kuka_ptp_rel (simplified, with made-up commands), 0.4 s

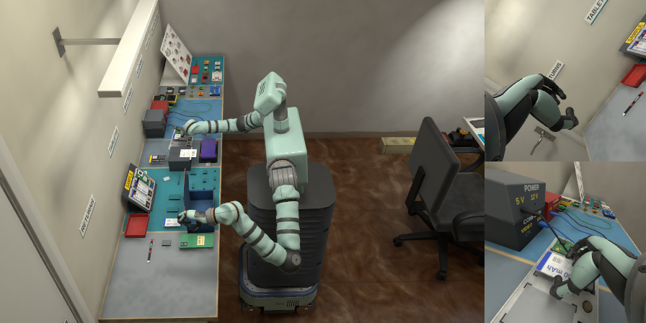R joints 27 41 -12 90 33 -109 156, 553 -465 19, 52 -7 -85, -12 -99 1, 26, tips 13 11 92, 14 62 92, 6 37 55. L joints -2 57 37 136 76 -75 34, 430 402 270, 56 5 -83, -82 17 -54, 12, tips 15 -22 90, 14 -56 92, 6 -37 62. Torso joints 244. Base. Camera 233 1373 1450, -1 -75 -66, -100 2 0

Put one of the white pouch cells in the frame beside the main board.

R: PTP_REL {A1 -0.17, A2 -2.58, A3 2.50, A4 -0.55, A5 -2.43, A6 -0.45, A7 -1.54}
R: GRIP(10.7)
L: PTP_REL {A1 -0.02, A2 -0.08, A3 -0.07, A4 -0.02, A5 -0.08, A6 0.04, A7 -0.08}
L: GRIP(11.4)
